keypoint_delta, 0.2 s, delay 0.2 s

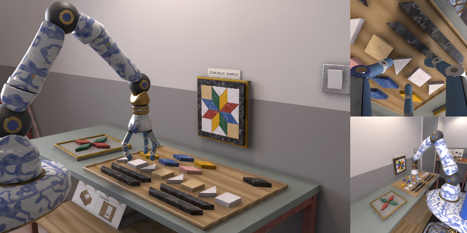R -126 420 1283, 0 100 0, -78 0 62, 74, tips 0 -45 147, 39 22 146, -39 22 146. Base. Camera 491, -1 22 98, 100 2 0

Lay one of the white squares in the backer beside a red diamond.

R581505419501499493502500507t500500500i500500500m500500500 B500500500
